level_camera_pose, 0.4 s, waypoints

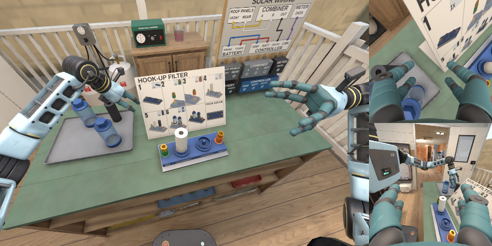R 252 251 268, -99 7 -12, -12 -6 99, 112, tips 19 -66 131, 19 66 131, -19 66 131, -19 -66 131. L -238 413 463, 24 89 38, 84 -1 -54, 61, tips 19 39 131, 19 -39 131, -19 -39 131, -19 39 131. Base. Camera 1486, 0 76 65, 100 0 0
R563563317401507488488494599112t500500500i500500500m500500500r500500500 L440603366524589538584499446061t500500500i500500500m500500500r500500500 B500500500

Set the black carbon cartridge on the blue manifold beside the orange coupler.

L405614387513587548597500474062i500499500m500499500r500501500
